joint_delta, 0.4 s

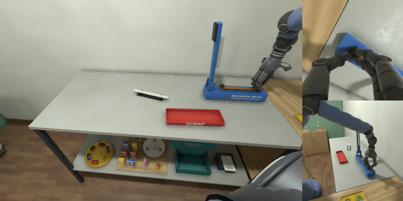R joints -8 121 -27 87 -54 32 2, 499 -931 102, 0 0 -100, -1 100 0, 13, tips 0 -19 176, 15 17 178, -15 16 177. Torso joints 565. Camera 130 -45 589, 69 -32 -65, -42 -91 -1

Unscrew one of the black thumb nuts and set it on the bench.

R446566444518644546064487t500509497i500493498m500495498
